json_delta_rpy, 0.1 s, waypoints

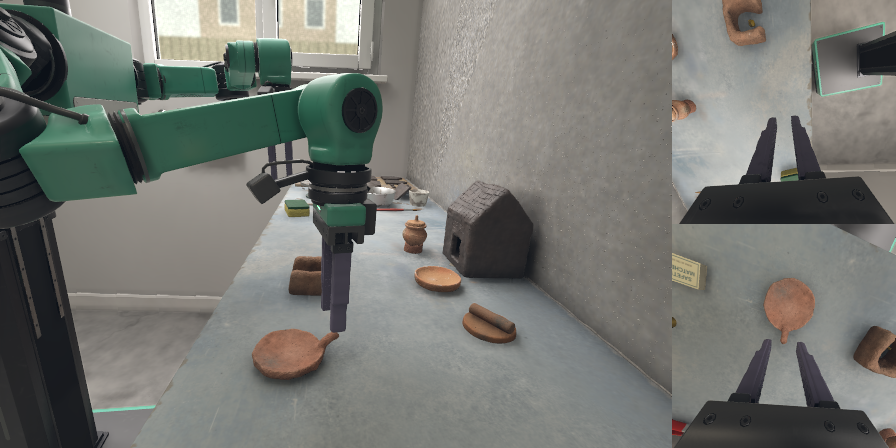R 493 -335 64, 0 0 -100, -12 99 0, 36. L 427 50 167, 6 -4 -100, -99 12 -6, 21. Camera 441 -699 284, 13 95 -29, 99 -13 3

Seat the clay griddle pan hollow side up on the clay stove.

{"right": {"position": {"x": 0.4, "y": -0.2, "z": -2.5}, "rotation": {"roll": 0.1, "pitch": -0.3, "yaw": -0.1}}, "left": {"position": {"x": -5.5, "y": 18.9, "z": 5.5}, "rotation": {"roll": 0.2, "pitch": 0.5, "yaw": -0.4}}}
